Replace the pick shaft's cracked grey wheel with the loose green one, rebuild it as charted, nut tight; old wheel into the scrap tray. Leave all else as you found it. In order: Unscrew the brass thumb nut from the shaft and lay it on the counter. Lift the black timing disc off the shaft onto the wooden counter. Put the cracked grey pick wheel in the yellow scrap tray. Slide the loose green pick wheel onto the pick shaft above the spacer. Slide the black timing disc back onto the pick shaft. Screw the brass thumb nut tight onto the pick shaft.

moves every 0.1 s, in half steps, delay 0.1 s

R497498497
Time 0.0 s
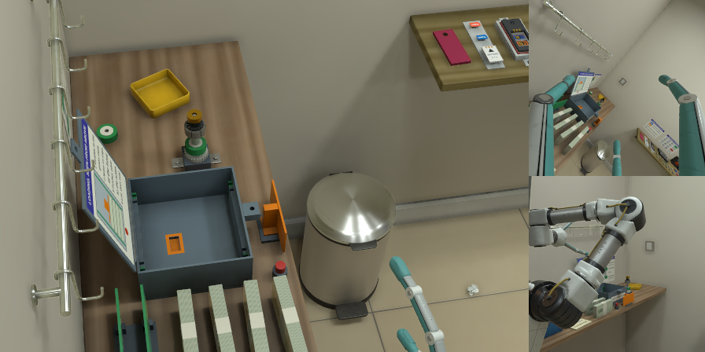C550 R535706366455507589587480545175t500404700i583548700m417548700e639679348

B501499502
B503495506
B506490512
B509485518
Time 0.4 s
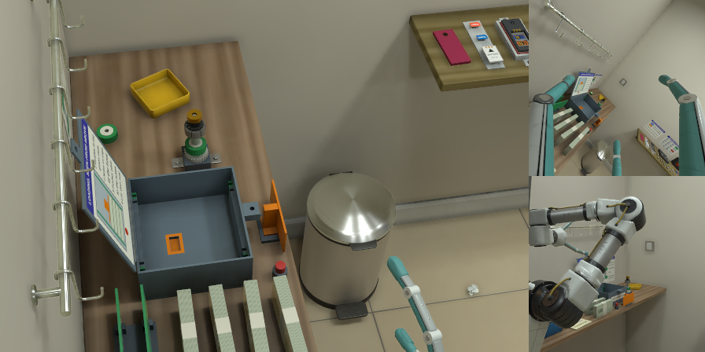C550 R534706366454507589586480546175t500404700i583548700m417548700e639679349

B513480525
B516475531
B519471537
B522467542
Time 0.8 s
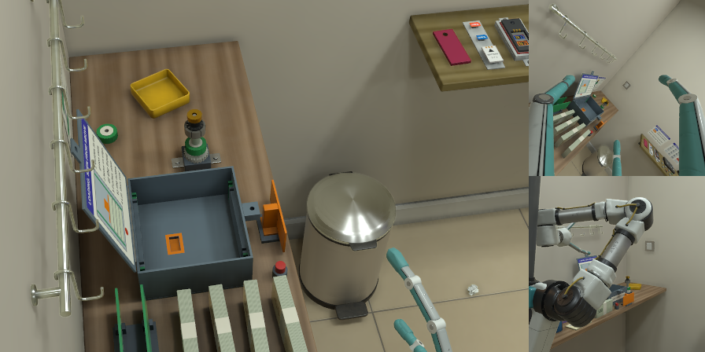C550 R535706369448507585583480553175t500404700i583548700m417548700e642679358

B525463547
B528459552
B530455557
B533452562
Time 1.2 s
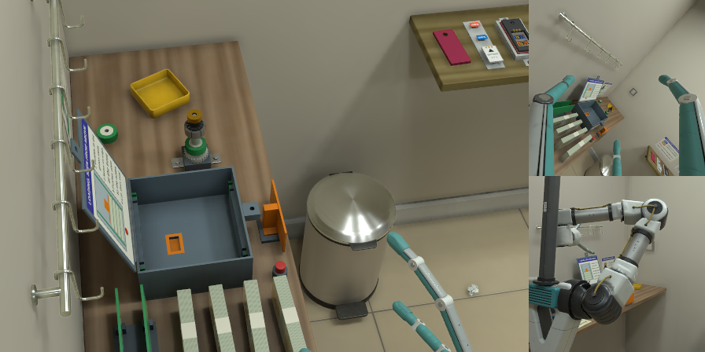C550 R536706374436507577574480564175t500404700i583548700m417548700e643679377

B535449566
B537447570
B539444573
B541442575
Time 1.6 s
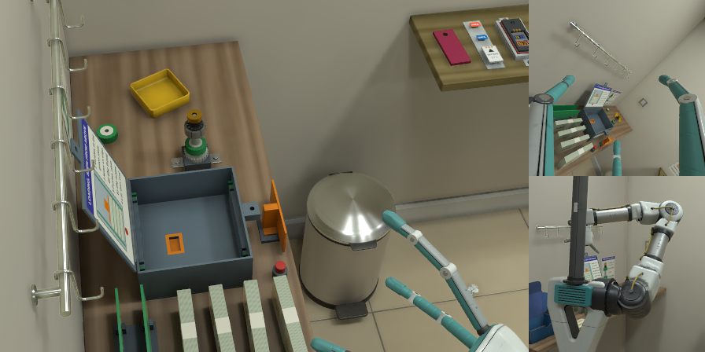C550 R537706381423507563561480577175t500404700i583548700m417548700e641679404

B543440577
B544439579
B544438581
B544437582
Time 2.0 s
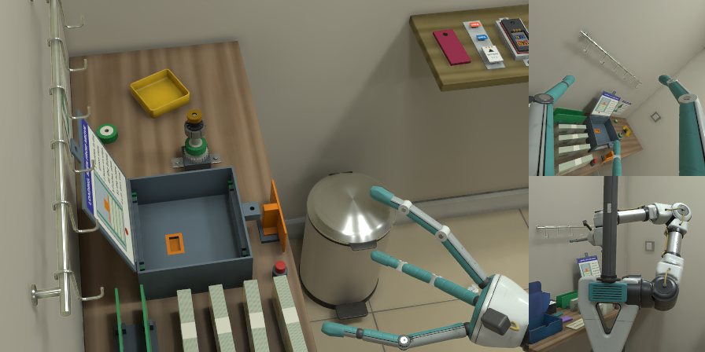C550 R535706389410507544542480589175t500404700i583548700m417548700e632679435

B545437582
B545437582
B545438582
B544438581
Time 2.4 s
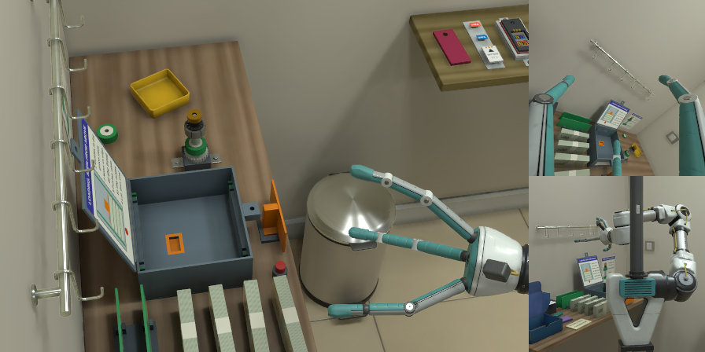C550 R533706396403507524522480595175t500404700i583548700m417548700e614679464

B543440579
B542441576
B540443574
B539445571
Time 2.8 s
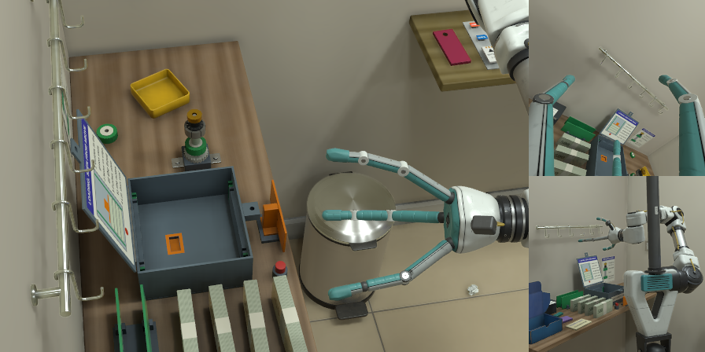C550 R527706404400507499497480598175t500404700i583548700m417548700e592679487

B537448568
B534450564
B531453560
B529457556
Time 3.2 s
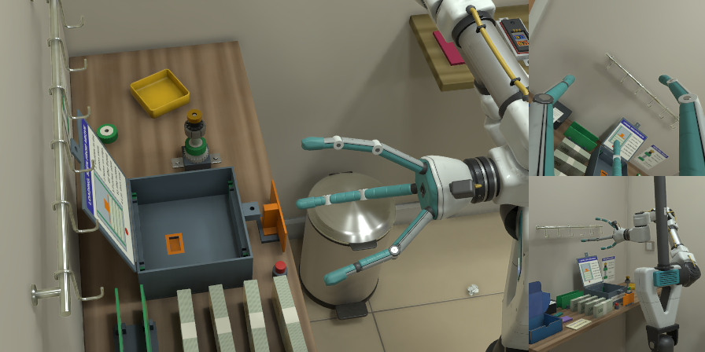C550 R521706408402507479478480596175t500404700i583548700m417548700e568679503

B527461551
B524465545
B521468540
B518473534
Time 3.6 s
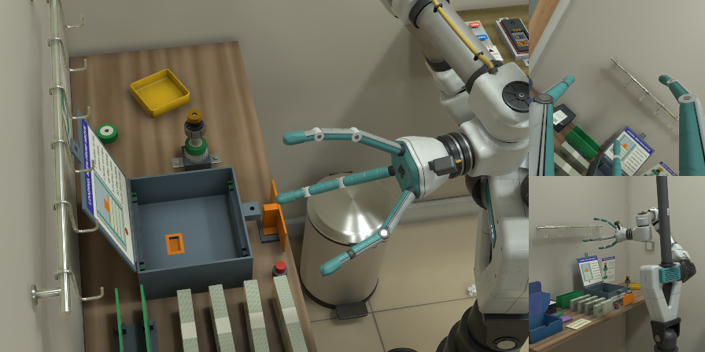C550 R517706411406507465465480591175t500404700i583548700m417548700e549679511

B514477529
B511482522
B508487516
B505493510
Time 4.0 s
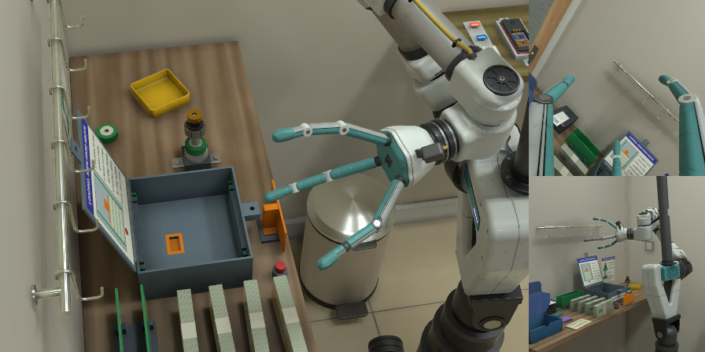C550 R514706412409507459458480589175t500404700i583548700m417548700e537679515

hold
hold
hold
hold
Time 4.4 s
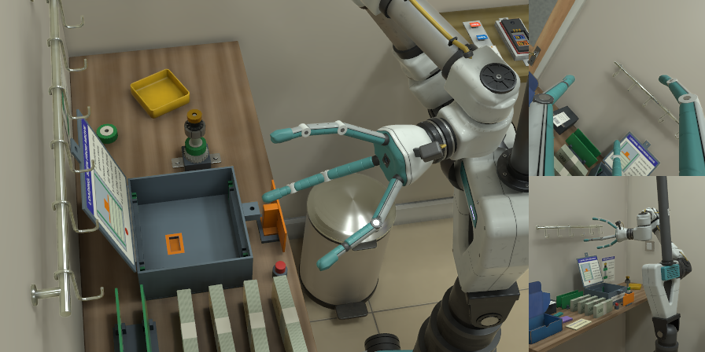C550 R514706411410507457457480588175t500404700i583548700m417548700e535679515

hold
hold
hold
hold
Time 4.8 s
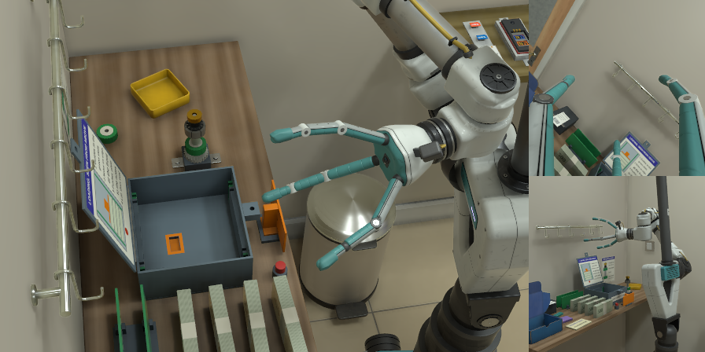C550 R514706412410507457457480588175t500404700i583548700m417548700e535679516

hold
R500500503499500499500t500503500i497499500m503499500
R497504511496500496500t500509500i492496500m508496500
R493510527490502490500t500512500i490494500m510494500
R487516541484502484500t500511500i491494500m509494500
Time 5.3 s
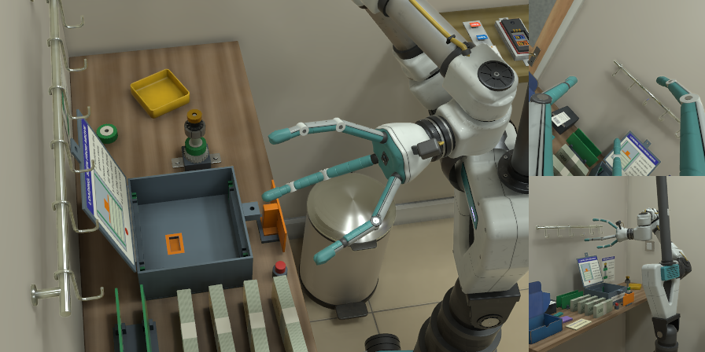C550 R514706413410508457456482588165t500411700i577545700m423545700e534680517

R480520557479504479500t500511500i491494500m509494500
R477524568475504475500t500511500i491495500m509495500
R474528576472506472500t500511500i491495500m509495500
R472530579475506469500t500511500i490495500m510495500
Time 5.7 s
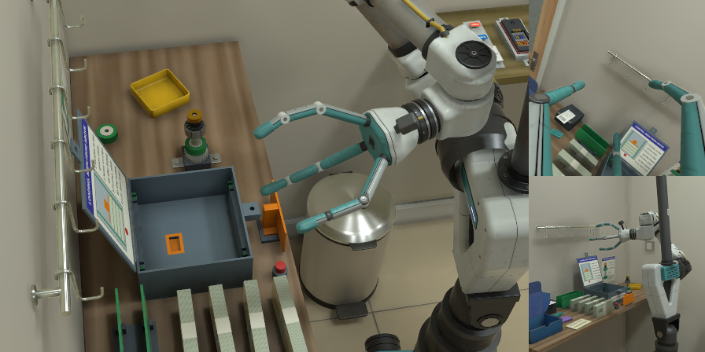C550 R510710423411514457457499590135t500427700i564537700m436537700e531686527

R472528579475508466500t500511500i490495500m510495500
R472528579477508463500t500511500i490494500m510494500
R472528579477510460500t500511500i490494500m510494500e514574602
R472526579479512459500t500511500i490494500m510494500e520574599
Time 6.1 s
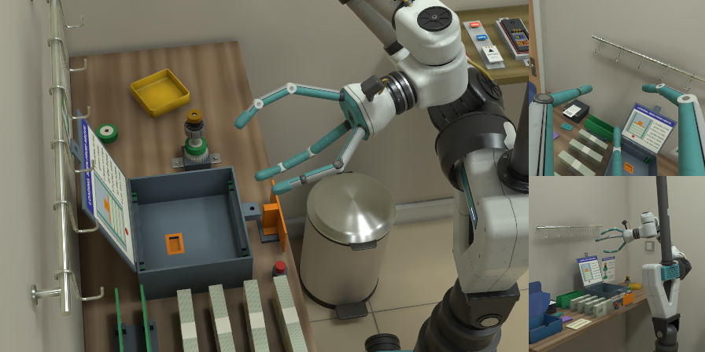C550 R505716436412524458462518591109t500440700i553531700m447531700e528698544

R472526579480514458500t500511500i490494500m510494500
R470526578482514459500t500512500i490494500m510494500
R470526578482516459500t500512500i490494500m510494500
R470526578482518459500t500512500i490494500m510494500
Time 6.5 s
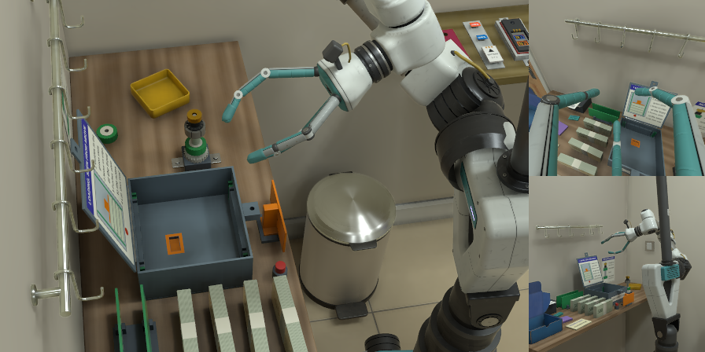C550 R499722452418542461478539589074t500458700i538522700m462522700e532710560

R470526578483520458500t500511500i489494500m511494500
R470526578485522459500t500506500i495497500m505497500
R469528576486522460500t500501500
R469528576486524460500t500510498i489493497m511493497
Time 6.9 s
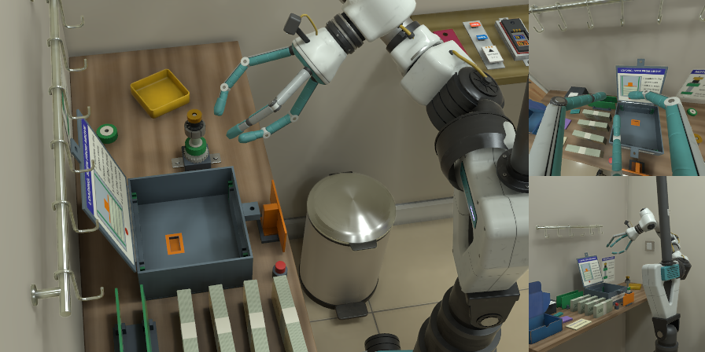C550 R494728466426558465499551586050t500470700i528516700m472516700e536721570

R470528578489524460500t500501500i498499500m502499500e535536541
R469528579489526460500
R469528579490528462500
R469528576490530462500t500499500
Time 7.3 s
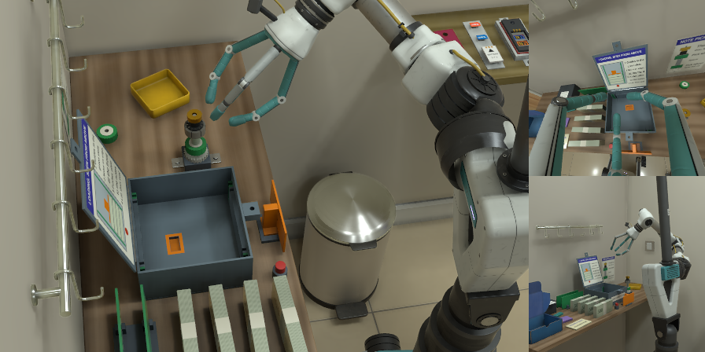C550 R489734480437572470524555580045t500471700i525515700m475515700e541727577

R467530575492530463500
R467530575493532465500
R469534576496532465500
R470536575496534465500
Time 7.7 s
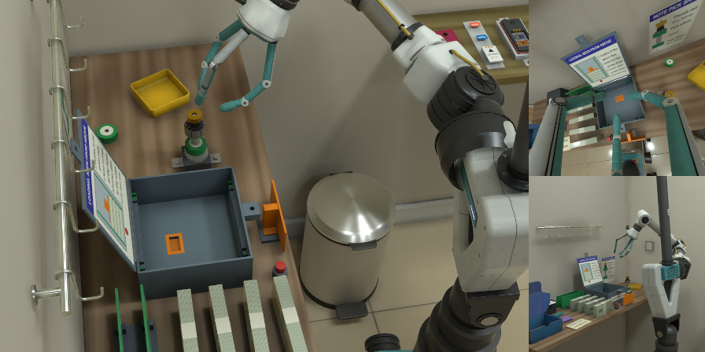C550 R484741494450583476550551570046t500471700i526515700m474515700e544731580

R469538573497534466500
R470542572497534466500
R472542568500536466500
R473542561501536467500e496502499
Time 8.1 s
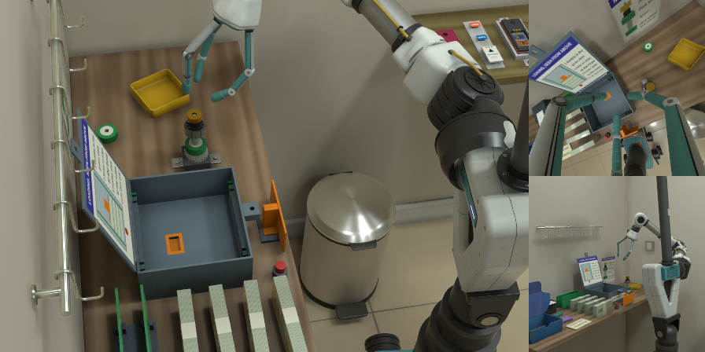C550 R480748506462591482570541559046t500471700i526515700m474515700e544733581

R474540551504538467500e496490496
R479538544504538470500
R483536537506538472500
R484540533506536475500
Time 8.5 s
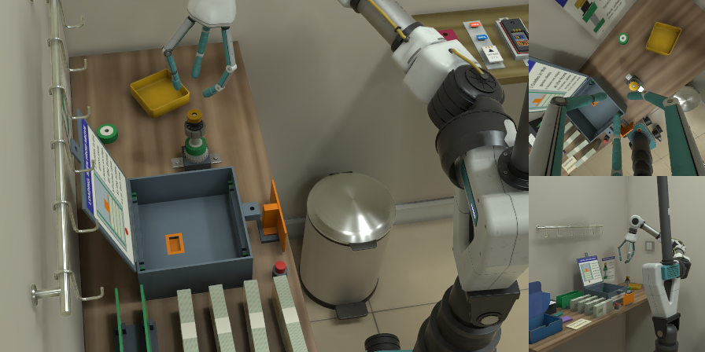C550 R476755517478597489588524541046t500471700i526515700m474515700e543732579

R484542530506536477500
R486544528506538480500
R490546524506538483500
R491550517506538486500
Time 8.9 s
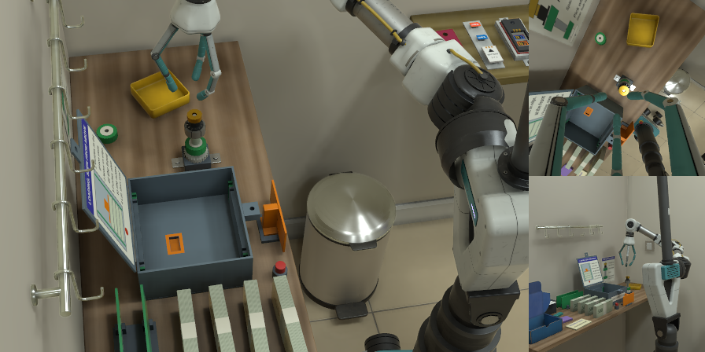C550 R474764524492600496598509518046t500471700i526515700m474515700e540733577

R494552511506534489500
R497548506503530492500
R501538501503522494500
R501526499501514496500e517470509
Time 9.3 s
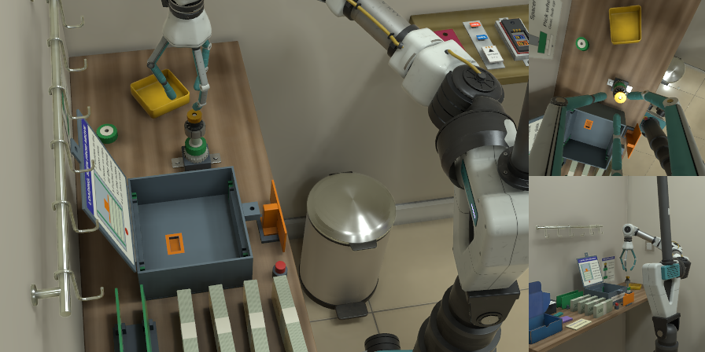C550 R473773526499600499600501499046t500471700i526515700m474515700e538736577

R503514497e520462509
Re517470506
R503500497
hold
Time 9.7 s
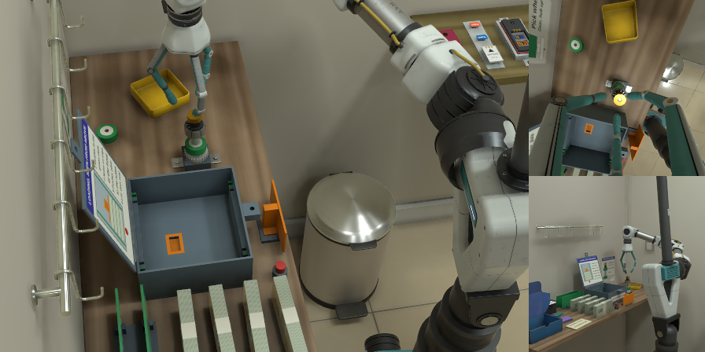C550 R473776526500600500600500494046t500471700i526515700m474515700e540732577

hold
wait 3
R503496497
R504494496
hold
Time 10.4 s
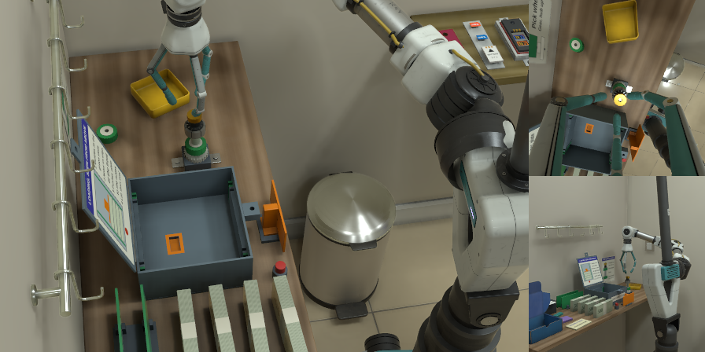C550 R473776526500600500600500495046t500471700i526515700m474515700e540731577

hold
hold
R508498497500516500500
R513498496500532500500
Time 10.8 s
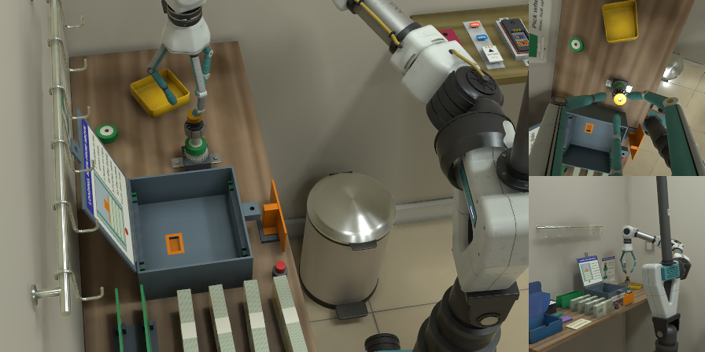C550 R473776526500600500600500495046t500471700i526515700m474515700e540731577

R517498494501544501500
R514496494501550501500
R510498496500560500500
R506498497500572500500
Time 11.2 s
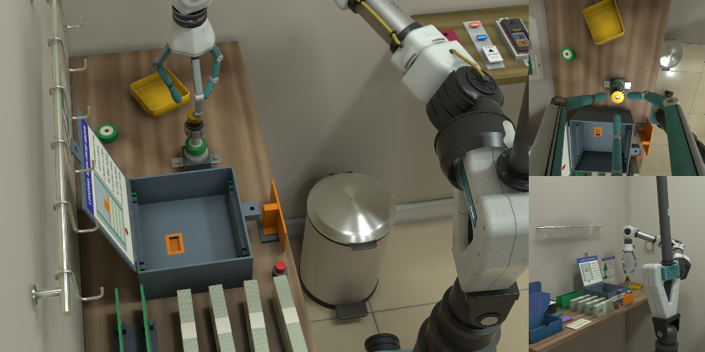C550 R475776526500600500595501469046t500471700i526515700m474515700e541731578

R504498499500594500500
R503498497500614500500e506496503
R503496497500628500500
R503496497500632500500
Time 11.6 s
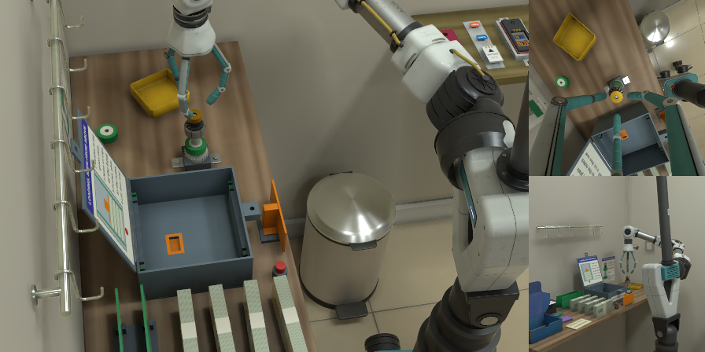C550 R475776526500600500563500423046t500471700i526515700m474515700e541731578

R501498499500634500500
R501498499500634500500
R501498499500634500500
R503496497500630500500e508492503
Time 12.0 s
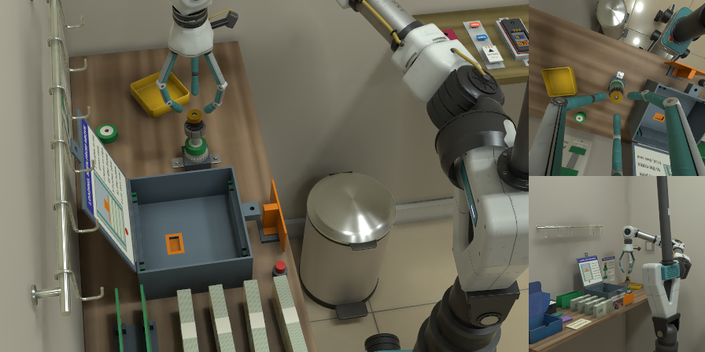C550 R475776526500600500489500401046t500471700i526515700m474515700e542731578

R503496497500604500500
R503496497500572500500
R503496497500540500500
hold
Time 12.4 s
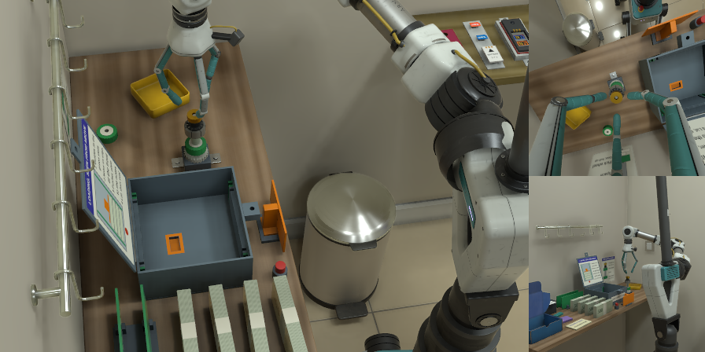C550 R475776526500600500436500423046t500471700i526515700m474515700e542729578

R503498497500508500500
hold
hold
hold
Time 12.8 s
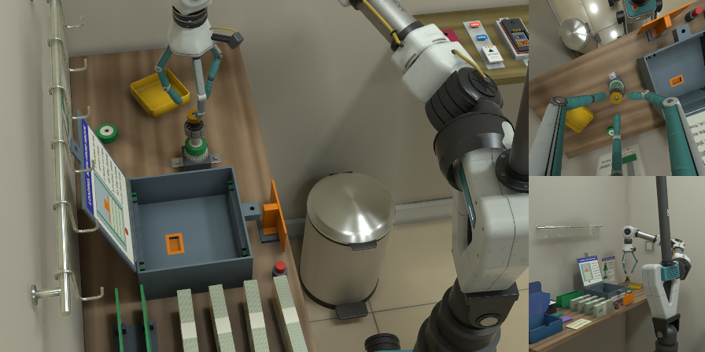C550 R475776526501600500432500427046t500471700i526515700m474515700e542729578

R501506499500498503500
R501518501t500503500i497498500m503498500
R501530501t500503499i496497499m504497499
R501536501500498500500t500509498i488493497m512493497
R501534499500496500500t500502499i497499499m503499499
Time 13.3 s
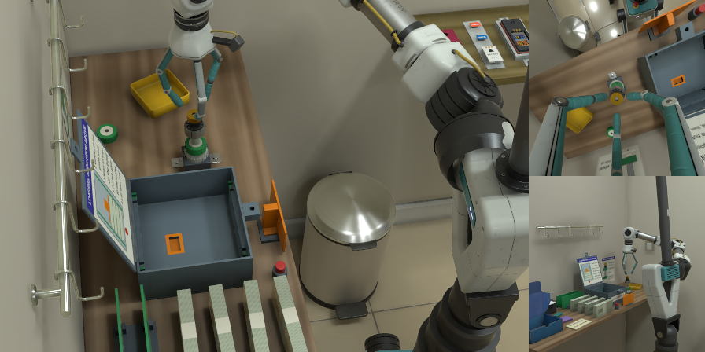C550 R475778526499600500433500426042t500473700i524514700m476514700e543730579

R503528497t500506499i493496498m507496498
R503518497t500499502i501501502m499501502
Rt500502502i499499502m501499502
Rt500503501i503502501m497502501
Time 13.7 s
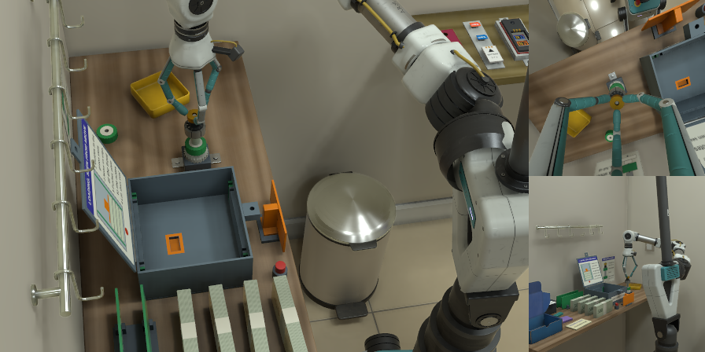C550 R475784526499600500434500425027t500479699i517510698m483510698e543732580

Rt500505498i494496498m506496498
Rt500510496i485492495m514492495
Rt500513495i482489493m518489493
hold
Ri482490493
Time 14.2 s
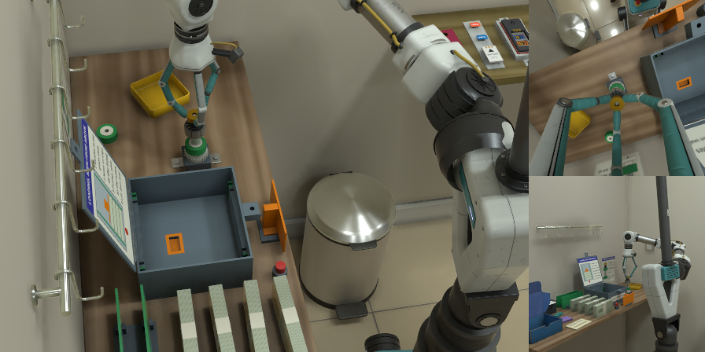C550 R475785526500600500434500425024t500482699i516509699m484509699e543733580

Rm517490493
Rt500513496i481490493
R503494497m518489493
Ri480489492
Rt500514495m519488492
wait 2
R503494497500468500500t500515495i478488491m520487491
R503494497500436500500
R503494497501406499500
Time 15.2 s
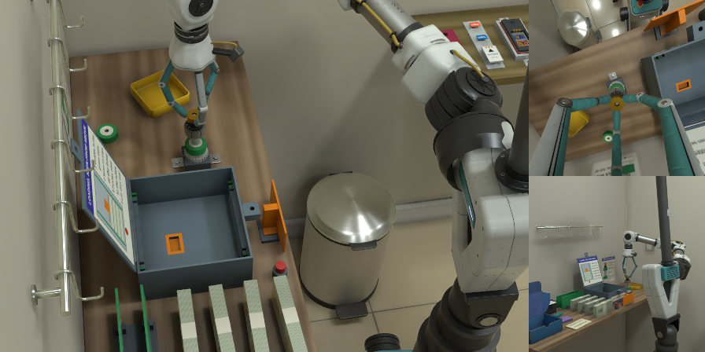C550 R475785526500600500441500419023t500482698i515510699m484508698e543733580

R501494499501396501500i481485491m523490491e501502501
R501496499501402501500i484482491m525493491
R503496497500416500500i486479492m526497492
R506496497500446500500i487475491m524501492
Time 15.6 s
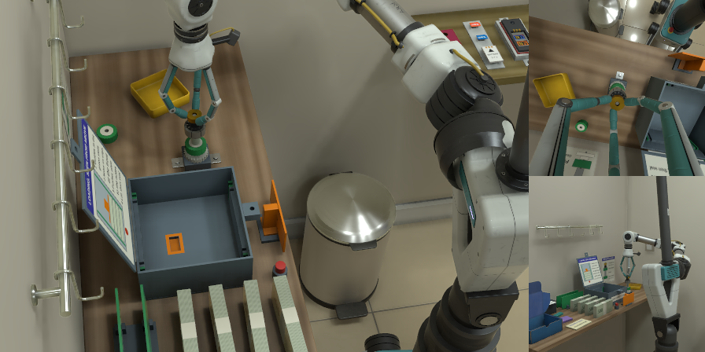C550 R475785526499600500494500400023t500483698i511516698m483501698e543733580

Ri489472491m525504492
R506494497i490470491m526505492
Ri490469490m526506492
hold
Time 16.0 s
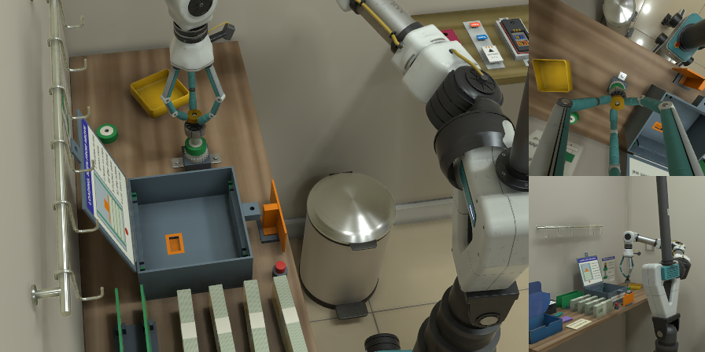C550 R475785526499600500511500401022t500482698i513514699m484503698e543734580

R507496499501496499500t500513496i487474491m523504493
R510496499501474499500t500511497i483482492m515499495
R510496499501444499500t500510498i481491494m508493497
R508496497501410499500t500508498i481499495m505488497
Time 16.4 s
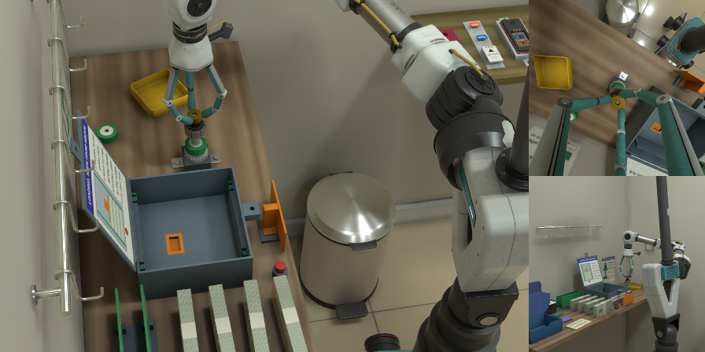C550 R474785526499600500519500402025t500482698i521500698m492515697e543734580

R507496499500386500500i482499495m506488497e503502503
R504496499500372500500i484496495m509490496
R504496499500366500500t500508498i487494496m511493496
R503498497500364500500i488494496
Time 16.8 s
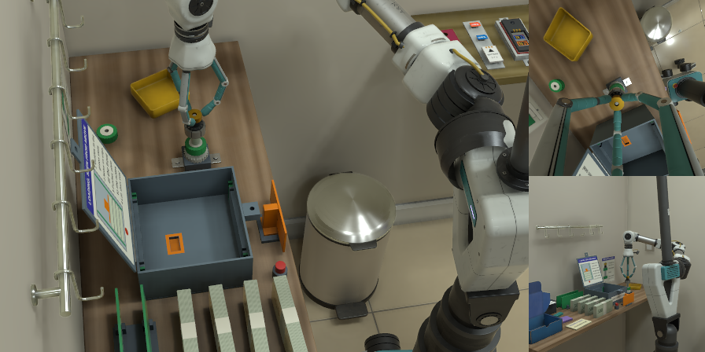C550 R475785526500600500576500435024t500481699i517506698m484510699e543734580

R503496497501364501500t500507498
R501496499501364501500
R503496497501364501500i488496496m511492496e501502501
R503498497501364499500
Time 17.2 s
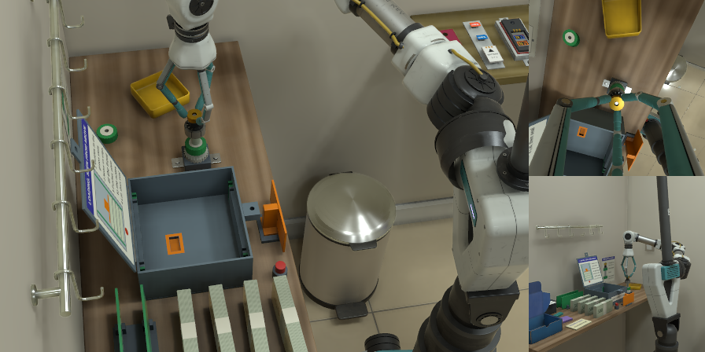C550 R475785526499600500600501509024t500481699i517506698m485510699e542735580

R503496497501364499500i488497496
R503498497500362500500m511493496
R503496497500362500500
R504496499501364501500
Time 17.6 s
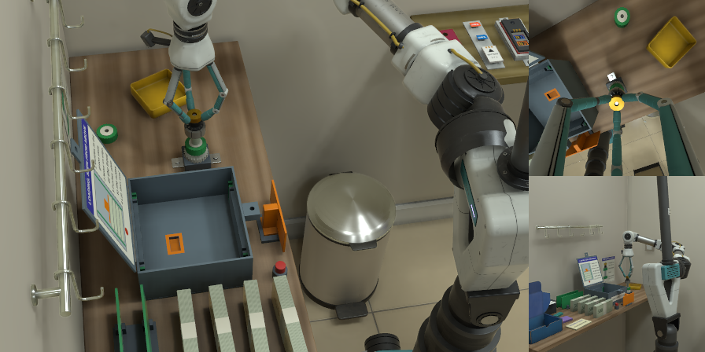C550 R475785526500600500562500578024t500481699i517507699m484509699e542736579

R504496499501364501500e503502503
R503496497500364500500i488496496m510492496
R504496499500364500500
R503496497500364500500
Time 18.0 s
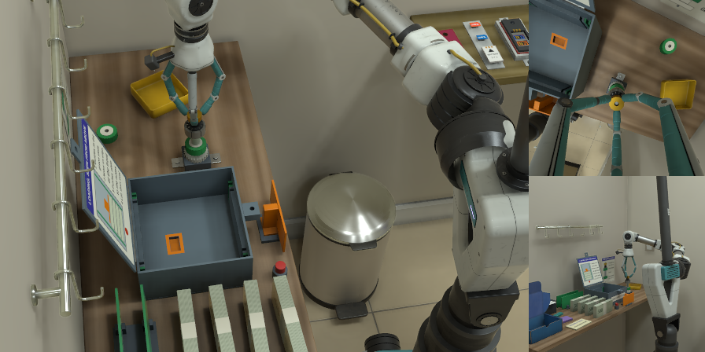C550 R475785526500600500486500599024t500481699i517507699m484509699e542736580

R504496499500364500500
R504496499500364500500e501502501
R504496499500364500500
R504496499501364501500i487496496m511492496
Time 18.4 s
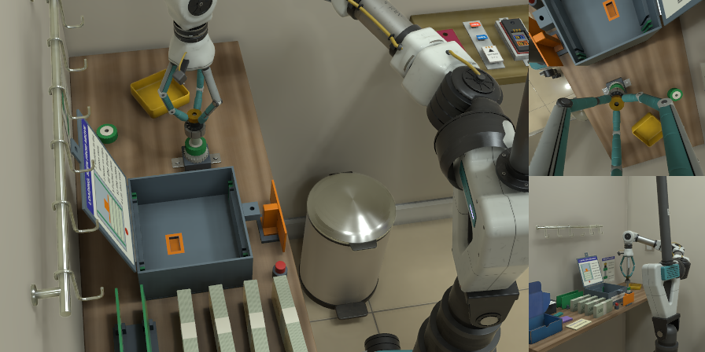C550 R475785526500600500425500566024t500481699i517508699m484509699e541737580

R503496500501368501500t500505499i491497497m508494497
R503496500500394500500t500501500i497499499m503498499
R503496500500424500500t500499500i501500500m500501500
R501496499500458500500t500499500i501500500m499501500
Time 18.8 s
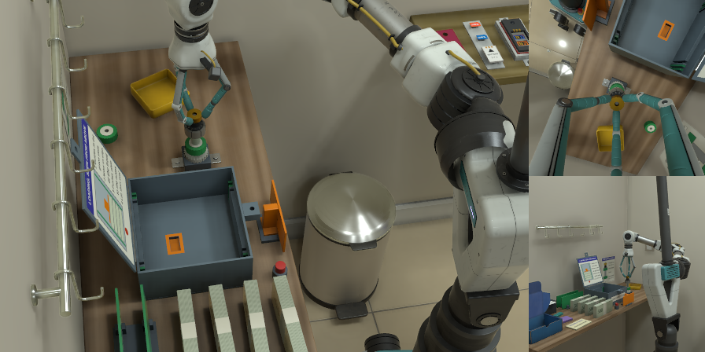C550 R475785526500600500400500491026t500481699i517509699m483509699e541738580

Rt500499500i501499500
hold
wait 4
R501500499
hold
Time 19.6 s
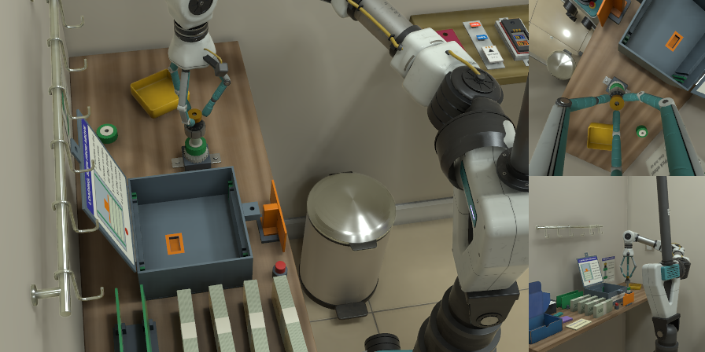C550 R475784526500600500402500478029t500479699i519509699m482510699e541738580

hold
hold
hold
R503496497500526500500t500498500i501501500m498501500
R503496497500556500500t500498499i501501499e504492501
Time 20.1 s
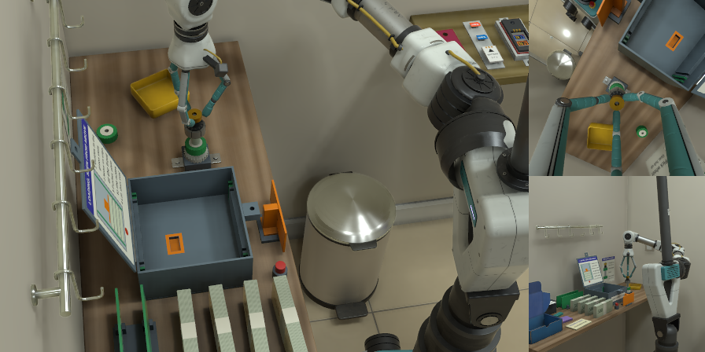C550 R475785526500600500402500478029t500479699i519509699m482510699e541738580

R503498497500594500500m499501500
R503498497500616500500t500499500i501501500m499501500
R503498497500630500500t500499501i501502501
R501498499500636500500t500499501
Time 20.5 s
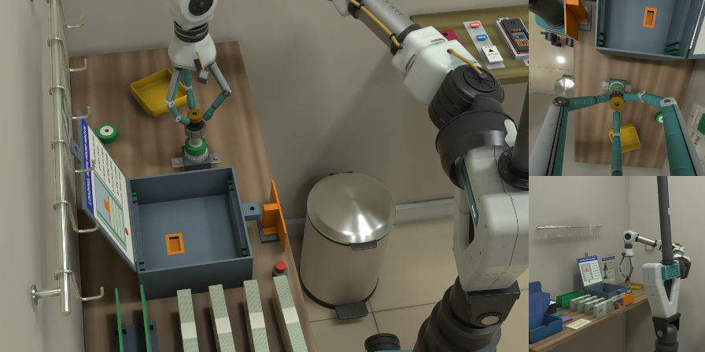C550 R475785526500600500405500532033t500477698i520510698m480511699e542737580

R501498499500638500500t500499501m499501501
R503498497500638500500e501498501
R503498497500636500500
R503498497500636500500
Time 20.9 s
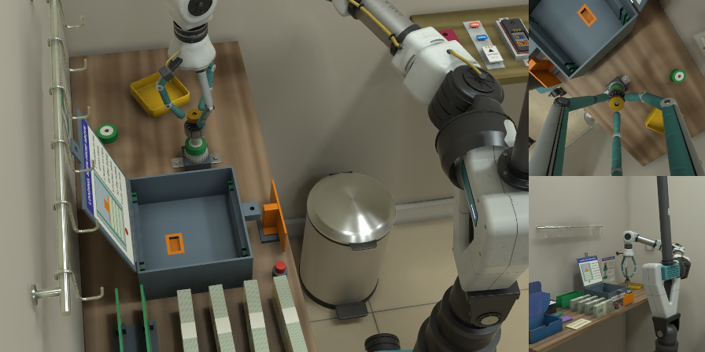C550 R475785526500600500458500591036t500475700i521512699m478512700e541737579

R503496497500636500500e507496504
R504496499500638500500
R501498499501638501500
R501498499501638501500
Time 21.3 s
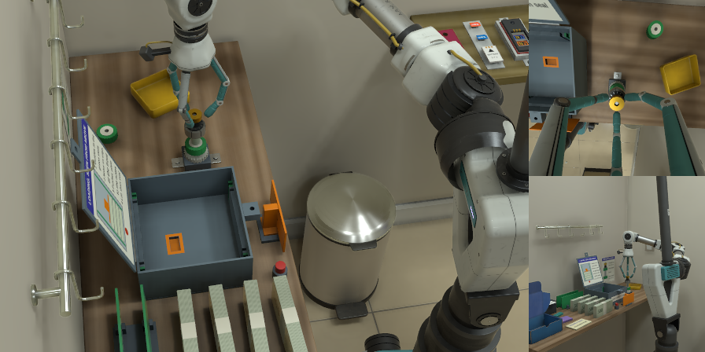C550 R475785526500600500527500596036t500475700i521512699m478512700e542736580

R501498499501638501500e506494503
R503496497500638500500
R503496497500638500500
R503500497500636500500
